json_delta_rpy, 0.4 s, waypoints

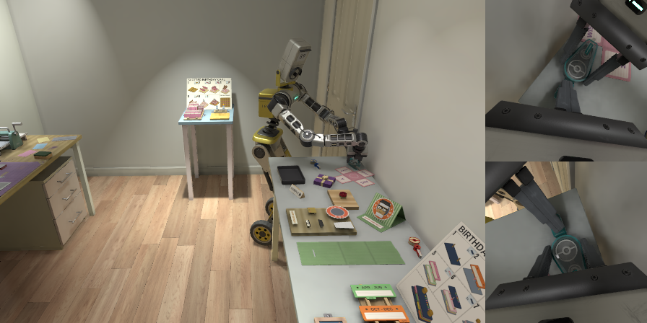R 536 -218 823, -14 50 -86, 96 27 0, 55. L 515 -175 836, 43 -40 -81, -69 -73 0, 0. Base. Camera 607 -2100 1657, -35 83 -43, 92 38 -1

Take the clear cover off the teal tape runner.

{"right": {"position": {"x": -0.1, "y": 0.0, "z": -0.1}, "rotation": {"roll": -0.2, "pitch": 0.1, "yaw": 0.0}, "grip": 0.44}, "left": {"position": {"x": 0.0, "y": 0.0, "z": -7.6}}, "base": {"forward": -0.1, "left": 0.0, "turn_left": 0.0}}
